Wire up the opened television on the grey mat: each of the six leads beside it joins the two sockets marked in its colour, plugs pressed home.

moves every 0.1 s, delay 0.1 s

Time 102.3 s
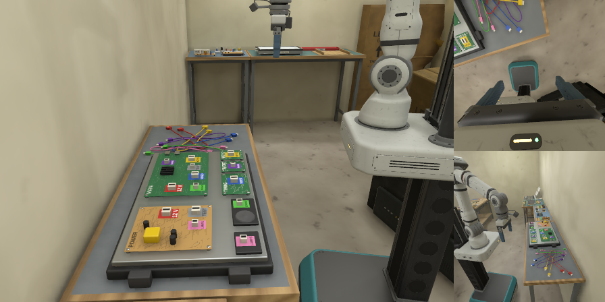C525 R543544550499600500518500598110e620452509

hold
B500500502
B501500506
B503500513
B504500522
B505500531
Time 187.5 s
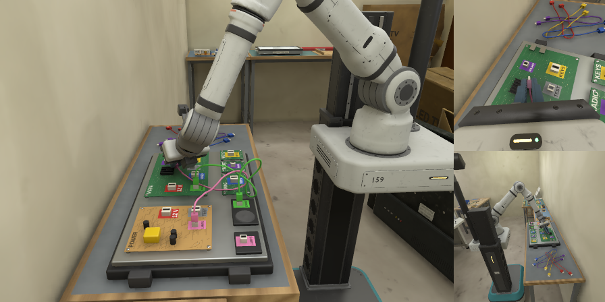C525 R463604456462568563587504549009e531485435

hold
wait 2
R501494502
R501487504
R502475508
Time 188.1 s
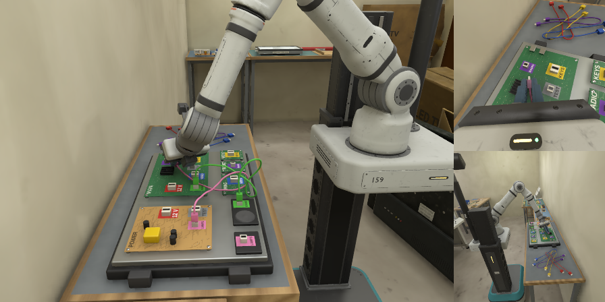C525 R463602456462568563587504549009e531484435

R503464510
R504453510499499499500
R505446507497497498500
R508444502495495497500
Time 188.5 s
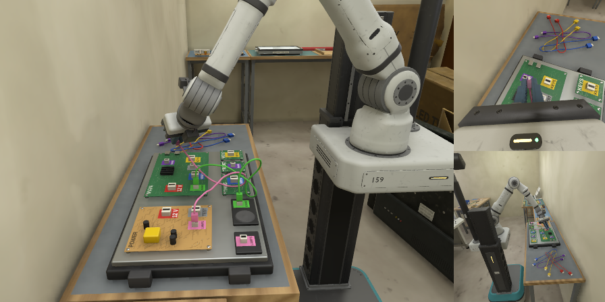C525 R464585460462569561587503550009e541474440

R512446499493493496500
R516449497491490494500
R520452497490489492500
R522461496489488490500
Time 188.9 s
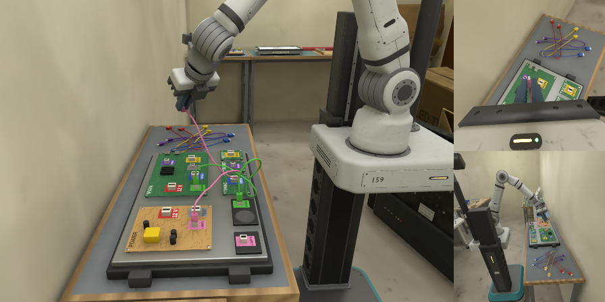C525 R470562459460578548580504560009e562460448

R522471492488486488500
R521480481487484486500
R521485468486483484500
R520490457486484482500
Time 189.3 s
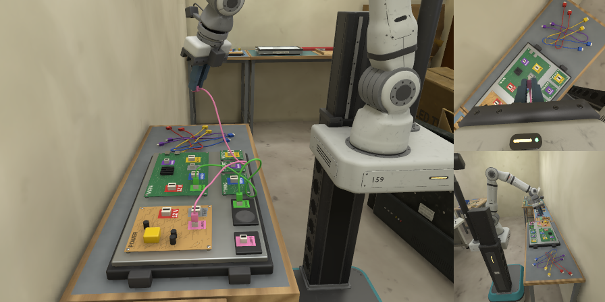C525 R480550454468592524566503575009e579454454

R519493452487484480500
R518496451487483478500
R518498451487483476500
R517503452489484474500
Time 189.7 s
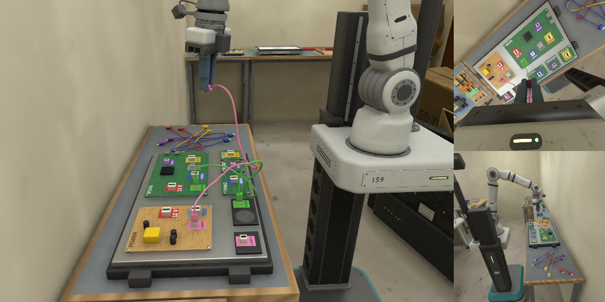C525 R488546433494600500546503589009e578454453

R517509453490484473500
R516514454492484473500
R516518454493485473500
R515522454495486473500
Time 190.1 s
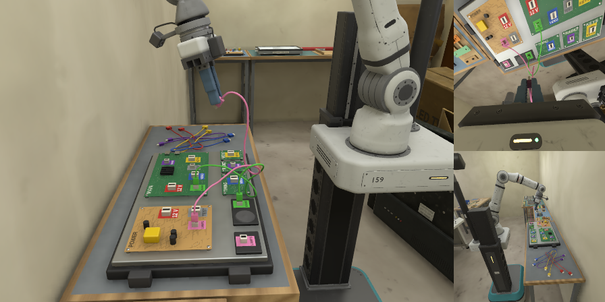C525 R495550413533594490524501597009e561461446

R514524456497487473500
R514528458498488475500
R514532460498489477500
R513538464499491481500
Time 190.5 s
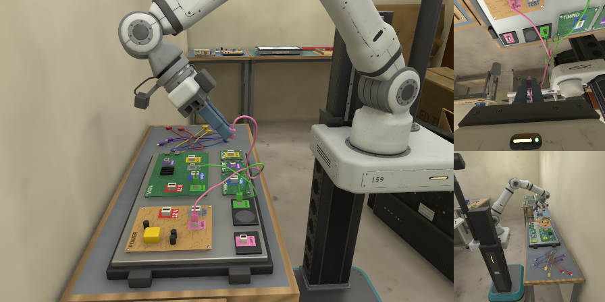C525 R502561394568574497505500600009e541476433

R511544468500494486500
R509547474500497493500
R506548480500499498500
R502541487
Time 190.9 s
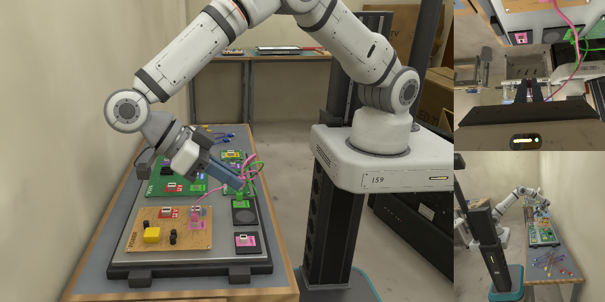C525 R506581381580560503496500600009e529495419

R499533492500500500500
R499523497
R500515499
R500507500
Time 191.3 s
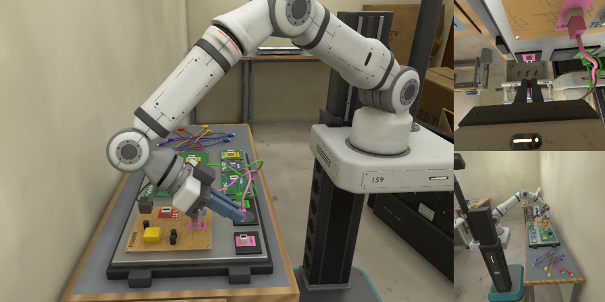C525 R506594378580560503496500600009e525505415

R499503500
hold
R500500500
hold
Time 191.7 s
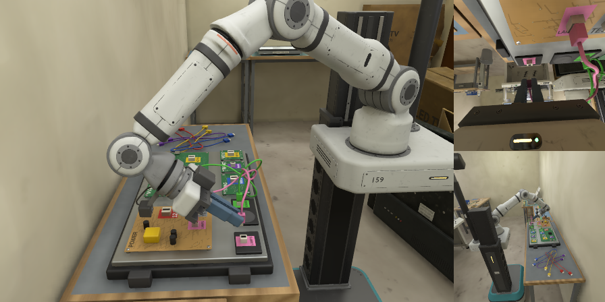C525 R506595378580560503496500600009e524506414

hold
hold
R500499500
R500498500
R500497501
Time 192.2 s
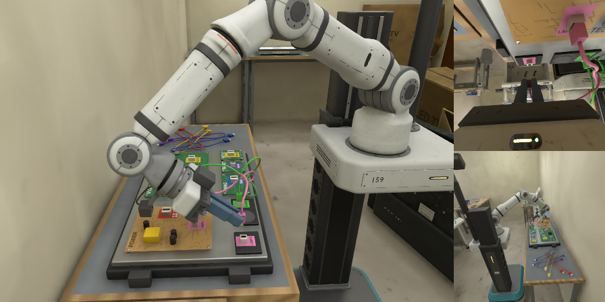C525 R506595378580560503496500600009e524506414

hold
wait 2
R501500500499500500500
R502499500
R502499501
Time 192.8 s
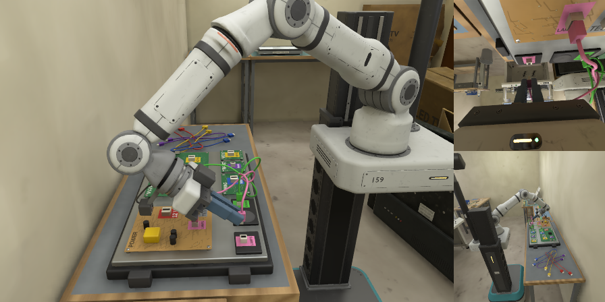C525 R506594378580560503496501600009e525505414

hold
hold
hold
R500503500
R500506500
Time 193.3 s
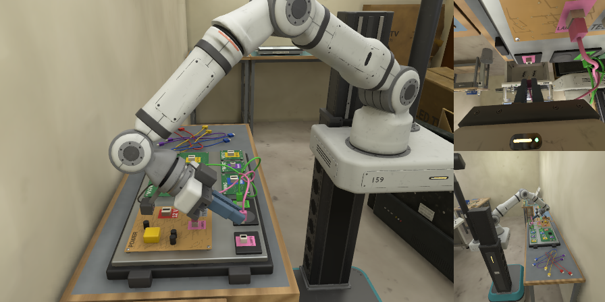C525 R506594378580560502496501600009e525505415

R499508501
R499509501
R499508501500501500500
R500507501
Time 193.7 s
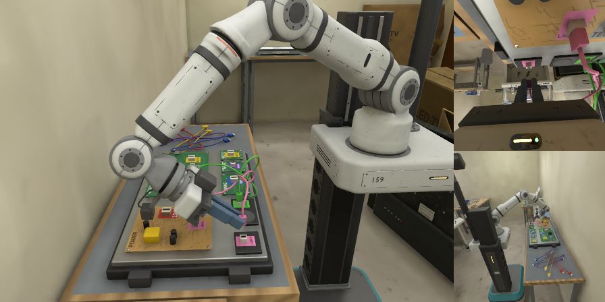C525 R506597379580560502496501600009e524507414

R501507501
R502508500
R503507500
R502505501
